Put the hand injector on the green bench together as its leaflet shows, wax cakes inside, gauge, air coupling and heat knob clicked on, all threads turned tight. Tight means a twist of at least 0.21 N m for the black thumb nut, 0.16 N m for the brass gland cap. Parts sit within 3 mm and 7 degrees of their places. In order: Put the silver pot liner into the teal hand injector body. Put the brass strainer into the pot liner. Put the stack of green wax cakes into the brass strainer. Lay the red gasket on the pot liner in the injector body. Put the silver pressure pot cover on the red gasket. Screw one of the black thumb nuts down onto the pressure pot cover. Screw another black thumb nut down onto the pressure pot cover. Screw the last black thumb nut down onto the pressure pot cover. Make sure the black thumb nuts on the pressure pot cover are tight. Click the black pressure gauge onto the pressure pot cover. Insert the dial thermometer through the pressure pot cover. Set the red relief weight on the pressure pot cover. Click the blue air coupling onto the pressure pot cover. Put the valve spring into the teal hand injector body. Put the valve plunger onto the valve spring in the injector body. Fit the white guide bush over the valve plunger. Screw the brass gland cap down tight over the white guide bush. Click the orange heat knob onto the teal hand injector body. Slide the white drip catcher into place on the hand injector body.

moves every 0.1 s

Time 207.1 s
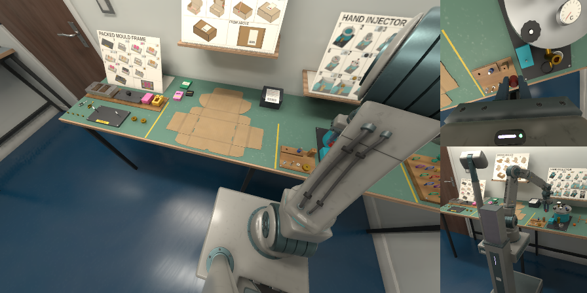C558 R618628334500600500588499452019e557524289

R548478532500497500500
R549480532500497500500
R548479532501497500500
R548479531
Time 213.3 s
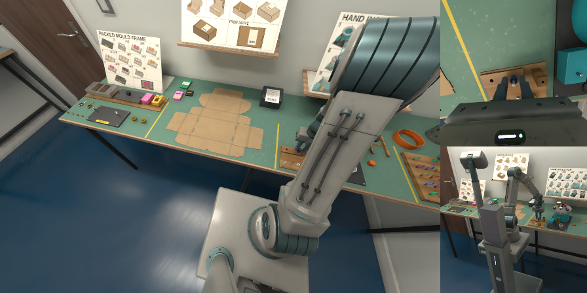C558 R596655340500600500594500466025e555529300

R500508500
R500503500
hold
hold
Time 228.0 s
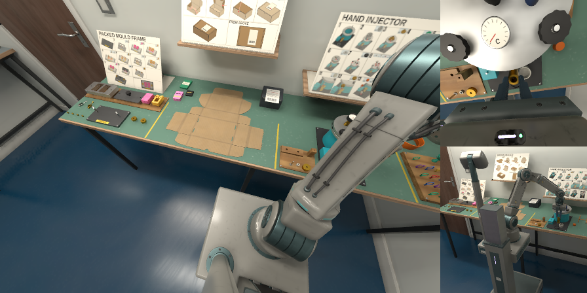C558 R643640324500600500594500467021e575533299

R495483500
R484488500500499500500
R471497500500499500495
R458504501500498500500
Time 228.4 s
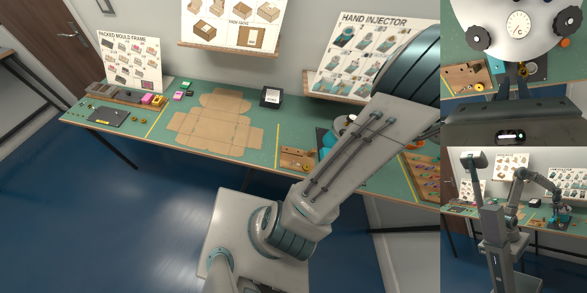C558 R635636324500600500595500468016e569529295

R449507500
R444509500500498500500
R443509500500498500500
R443510500499497500500
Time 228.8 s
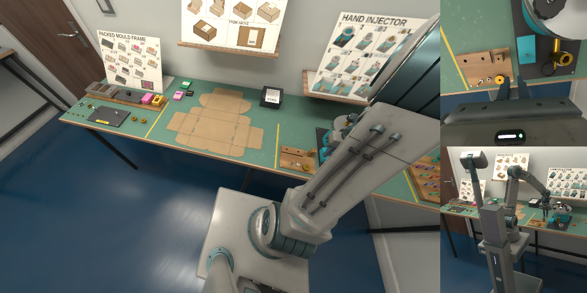C558 R611640324501600500596499471016e559524286

R444510500
R445509501500498501500
R450508501500498501500
R460506500500498501500
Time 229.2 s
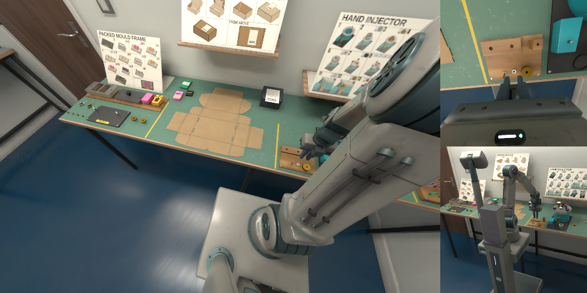C558 R589644324500600499597499474016e552521278

R472504500
R486502500500499500500
R496501500
hold
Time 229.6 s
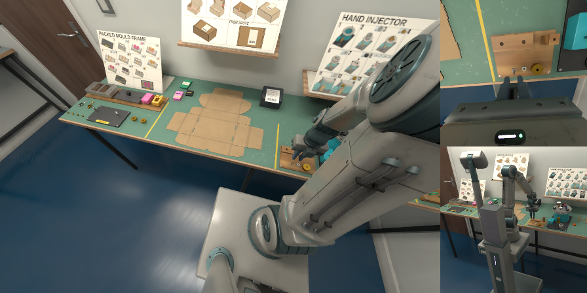C558 R584645324500600499597499475016e551520276

hold
R500509500
R501519500
R501523500
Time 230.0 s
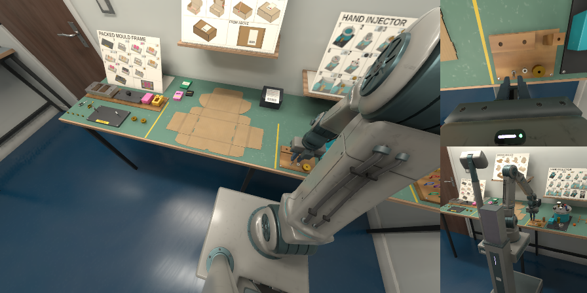C558 R584650324500600499597500475016e551521280

R500521499e501507524
R500515499
R500509501
R500504500
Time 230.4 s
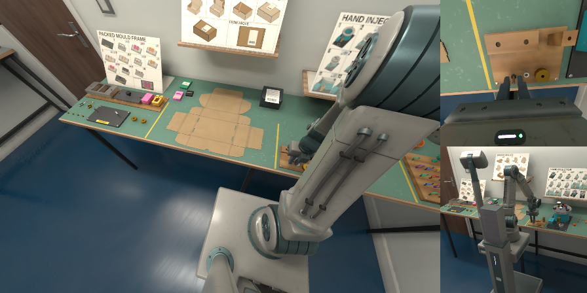C558 R584656324500600499597500475016e551524288

hold
hold
R500500500500500500484
hold
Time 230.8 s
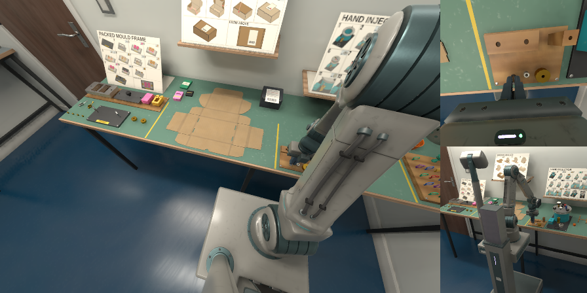C558 R584656324500600499597500475005e551524288

hold
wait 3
R501488500
R504477500
R515472500
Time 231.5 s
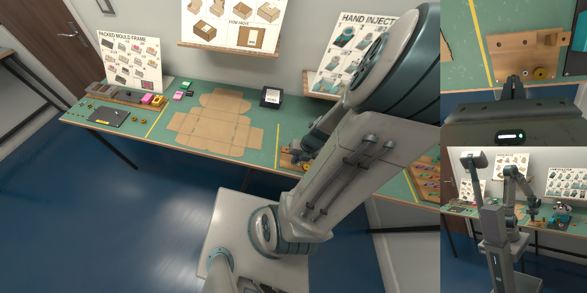C558 R585651324500600499597500475005e551522283

R528474500
R542480500
R551485499
R556488500
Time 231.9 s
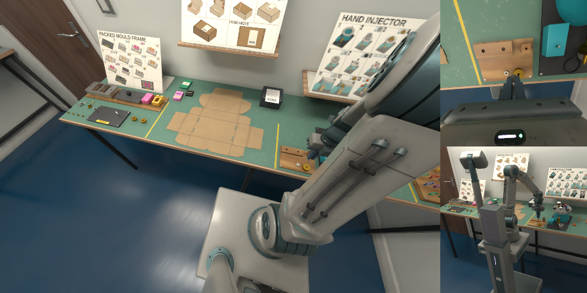C558 R601642324500600499597500475005e554522282

R556488500
R556488500
R556488500
R555489500
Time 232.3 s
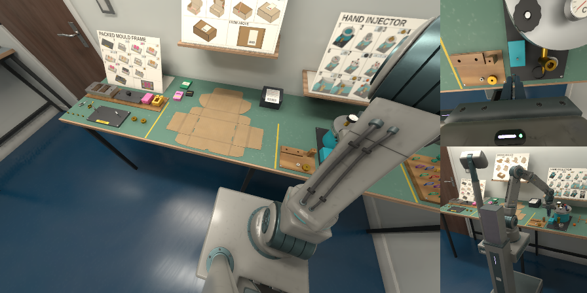C558 R625637324500600499597500475005e563526290

R551489499
R541491499e519512514
R530493500e514509511
R515496501e507505506
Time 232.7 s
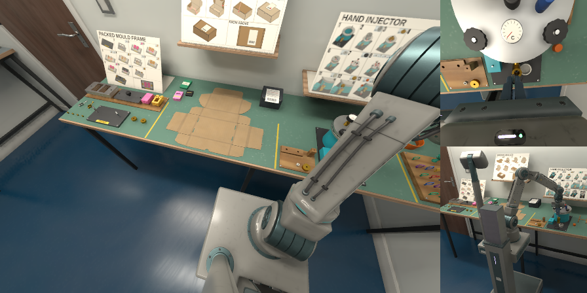C558 R642633324500600499597500475005e571531296

R505499500
hold
hold
hold
R500501500
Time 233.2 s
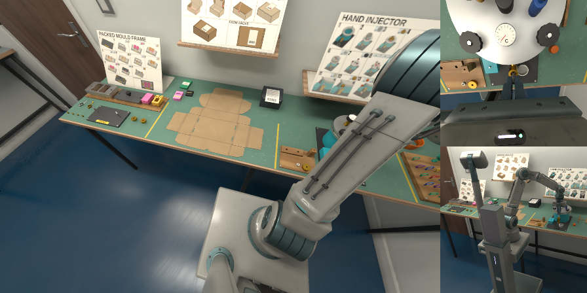C558 R644633324500600499597500475005e572531296

R500503500
R500505499
R499506499
R499506500
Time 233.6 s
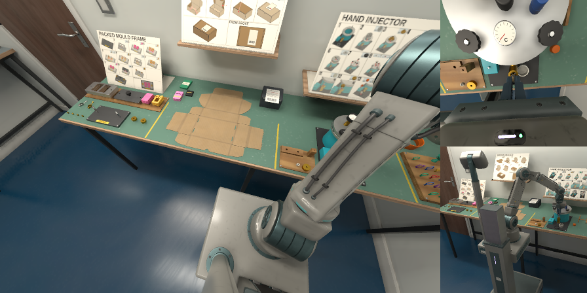C558 R644635324500600499597500475005e573531297

R500506501
R500506500
R500506500
R500506500
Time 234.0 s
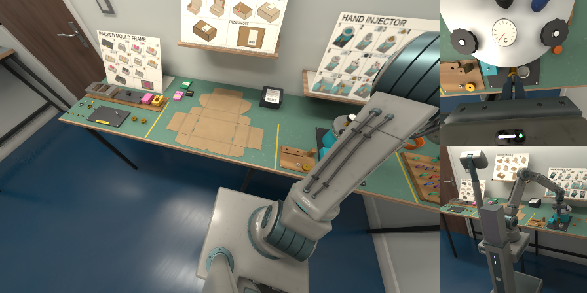C558 R644638324500600499597500475005e573532298

R500506500
R500506499
R500505499
R500505500
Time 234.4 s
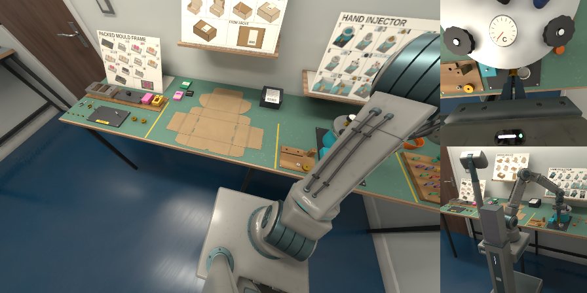C558 R644640324500600499597500475005e574533299

hold
hold
hold
R500501500500500500510
R500501500500500500509
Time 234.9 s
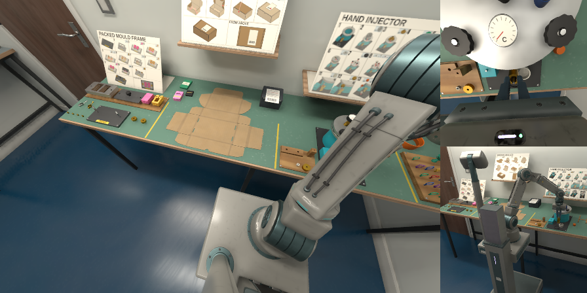C558 R643641324500600499597500475015e574533299

hold
hold
R500493500
R500482500
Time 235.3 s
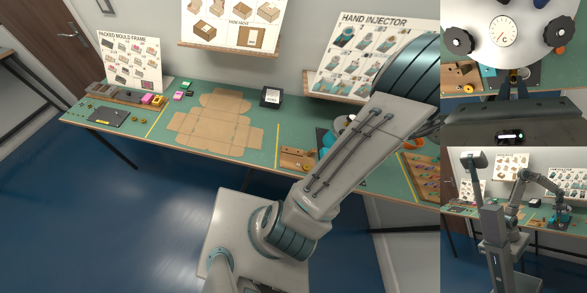C558 R643639324500600499597500475014e574533299

R497477500500499500500
R491481500500496500500
R480492500500491500506
R468505499500485500500
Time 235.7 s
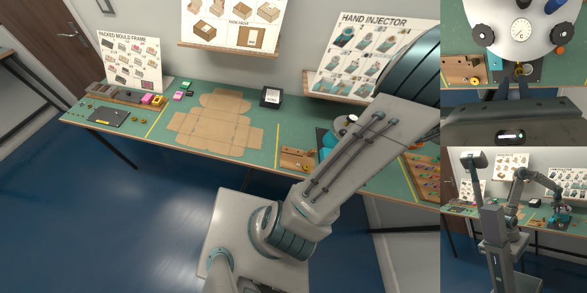C558 R638633324500600499599500484020e570529294

R457514500500479500500
R450519500500475501500
R446521500500474501500
R445521500500474500500
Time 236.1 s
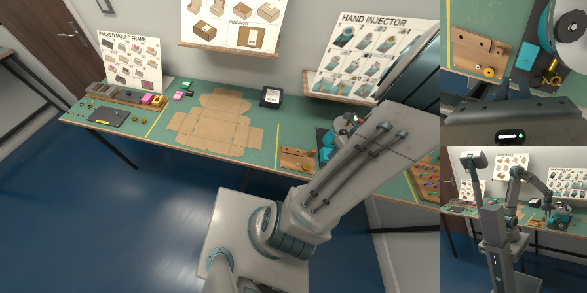C558 R616641324500600499598500520020e563525287

R445521500500474500500
R447520500500475500500
R454517499500478500500
R465513499500483501500
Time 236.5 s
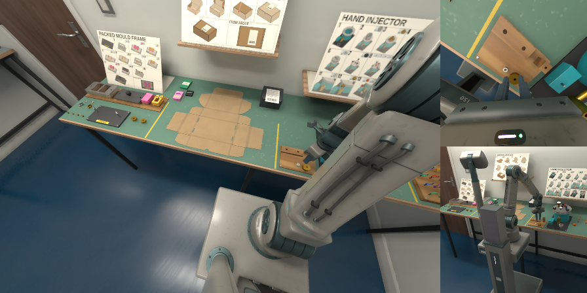C558 R595649323501600500585500552020e557523283

R478508500500489501500
R491504500
hold
hold
R500500500
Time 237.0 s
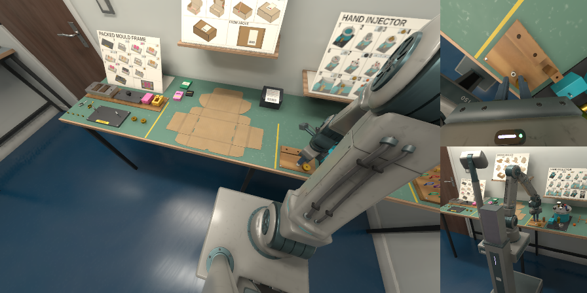C558 R592651323500600500582500558020e556522283

R500504500
R500512500
R500518500
R500519501
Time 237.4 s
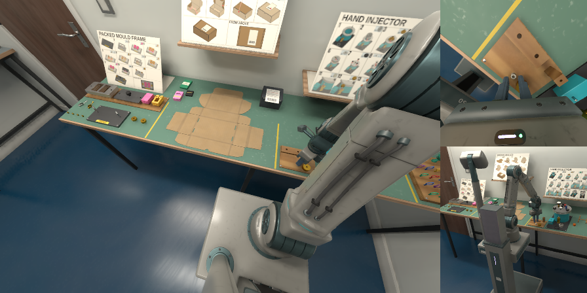C558 R591655323500600499582501558020e558524287

R500514501
R500509500
R500504499
hold
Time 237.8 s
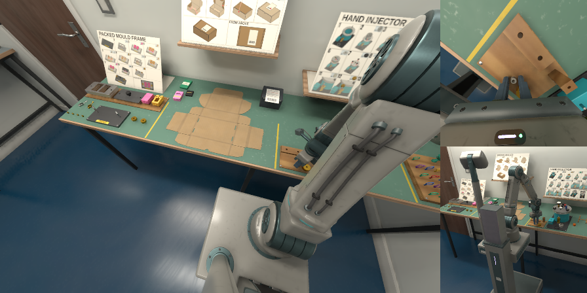C558 R591660323500600499582501558020e560526291

hold
R500500500500500500487
hold
hold
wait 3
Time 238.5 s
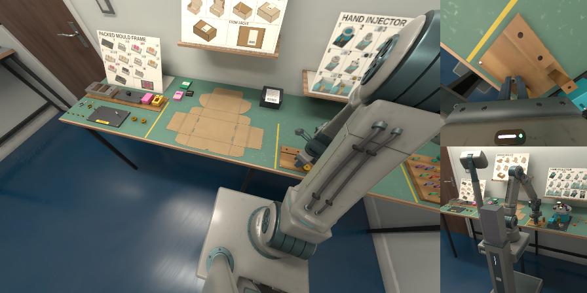C558 R591660323500600499582501558012e560526291

R500486500
R502473500
R513470500500503500500
R528474501500507500500
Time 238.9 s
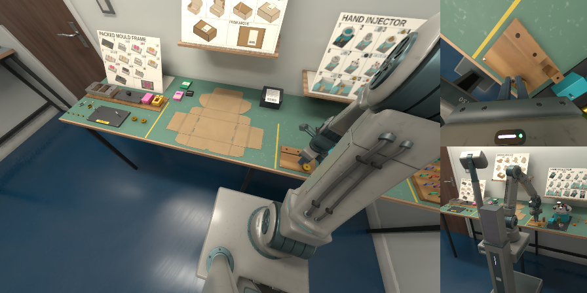C558 R594651324500600500583500556012e558523284

R545478501500511500500e506501500
R555479500500513500500e512504509
R560480500500514500500e517507514
R562480500500515500500
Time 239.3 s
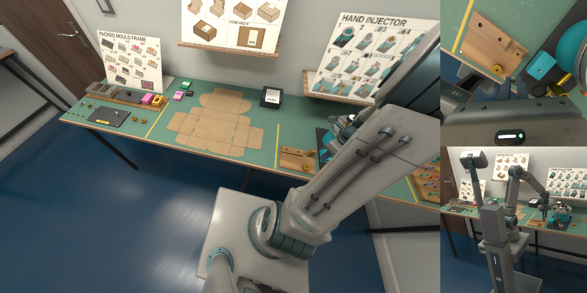C558 R615642324499600500591501541012e562524286

R561480500500515500500
R557481500500513500500
R547485500500511499500
R534489500500508499500
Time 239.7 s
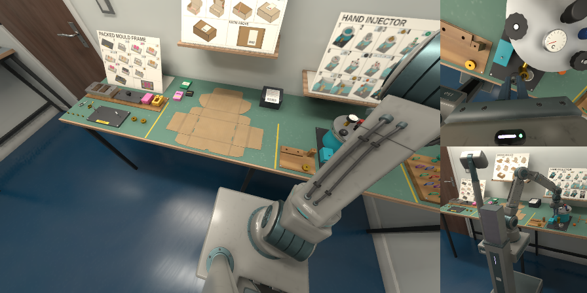C558 R639634324499600500598501522012e571529292

R518494501500505499500
R506498500
R501499500500500500500
hold
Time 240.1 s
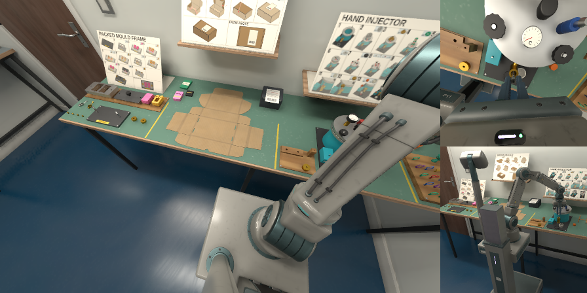C558 R644632324500600500598500518012e573530294

hold
R499501500
R499503500
R500505500
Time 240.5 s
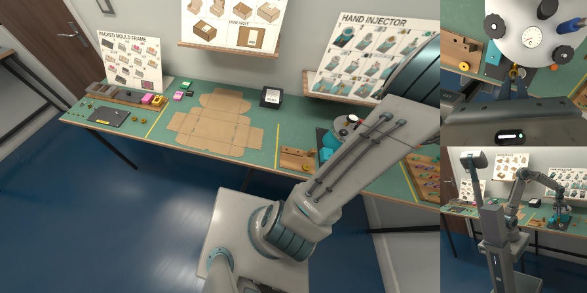C558 R643633324499600500598501518012e574530294

R500506500
R500506500
R500505500
R500505500
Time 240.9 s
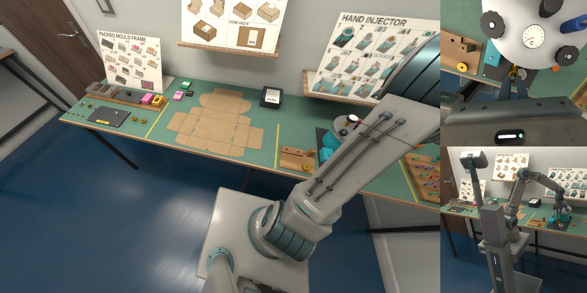C558 R644635324499600500598501518012e574531295

R499506500
R499506500
R500506500
R500506500
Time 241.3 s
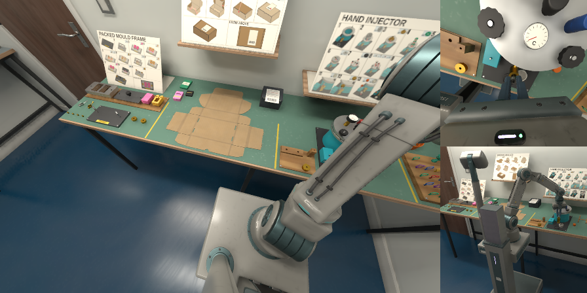C558 R643638324499600500598501518012e575531295

R500506500
R500505500
R500505499
R500506499
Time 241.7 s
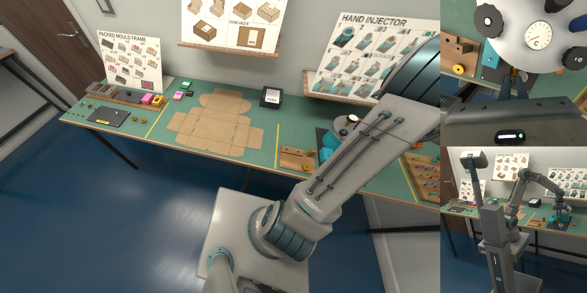C558 R643640324499600500598501518012e576532296

R500504500
R500502500
hold
hold
R500500500500500500510
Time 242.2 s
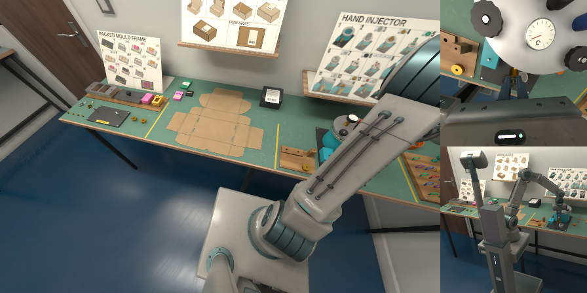C558 R643641324499600500598501518011e576533297

hold
hold
hold
R500497500
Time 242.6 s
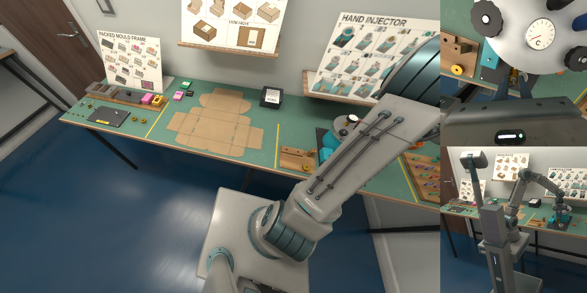C558 R643641324499600500598501518021e576533297

R499487500
R495479500
R485482499500502500500
R473492497500505500520
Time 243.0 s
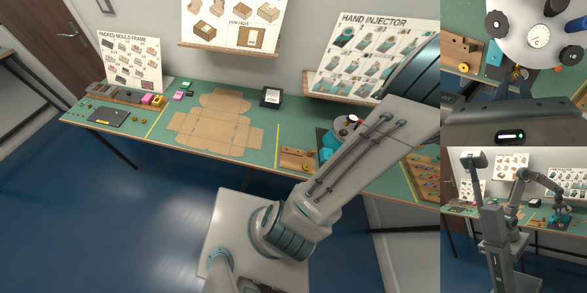C558 R640635324500600500599501517021e572530293

R460505496500508500500
R450515495500509500500
R445520495500509500500
R444520495500509500500
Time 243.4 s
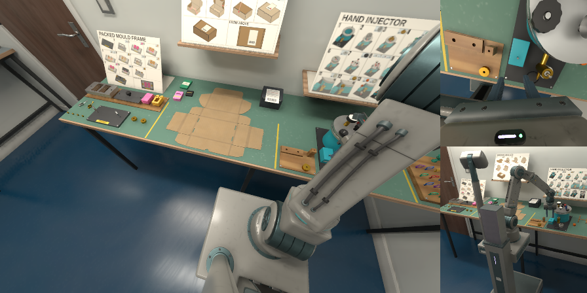C558 R621640322500600500600500505041e563525287

R447520495499510500500
R454520496499509500500
R468518497500506501500
R482515498
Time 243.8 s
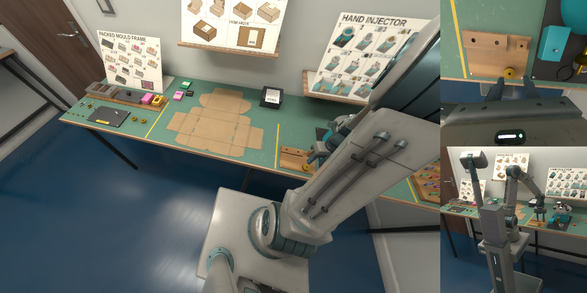C558 R602648320500600500600499492041e557523283

R493509499e497502506
Re497501504
hold
hold
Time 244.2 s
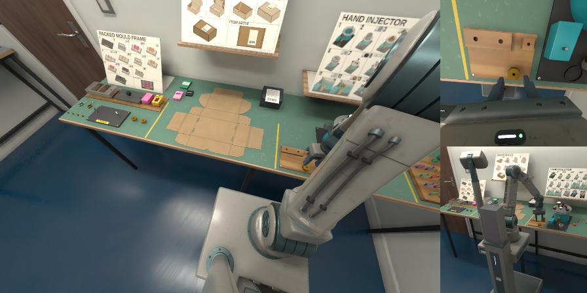C558 R600650320500600500600500492041e556523285

R500500500
hold
R500505500
R500514500
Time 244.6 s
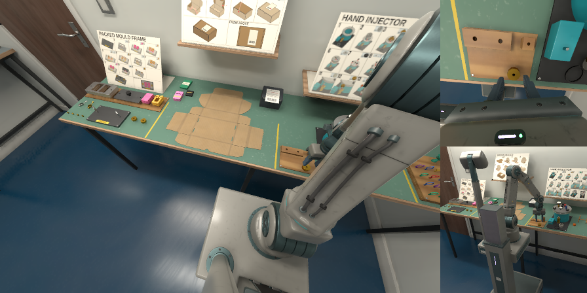C558 R600652320500600500600500492041e557523286

R500520500
R500521500
R500517500
R500511500
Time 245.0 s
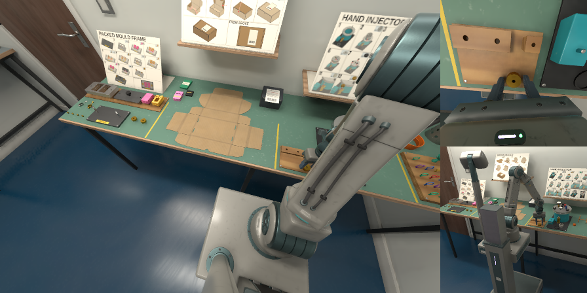C558 R600660320500600499600500492041e560526293

R500505500
hold
hold
R500499500500500500483
hold
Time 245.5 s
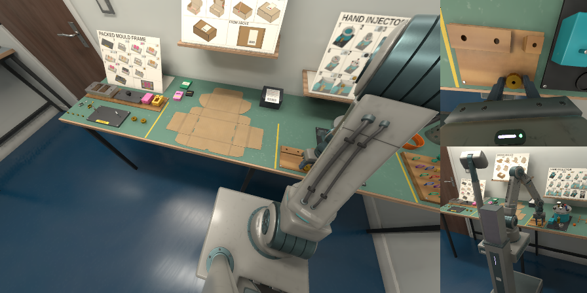C558 R600660320500600500600500492033e561527294

R500500500
hold
hold
hold
R501488500
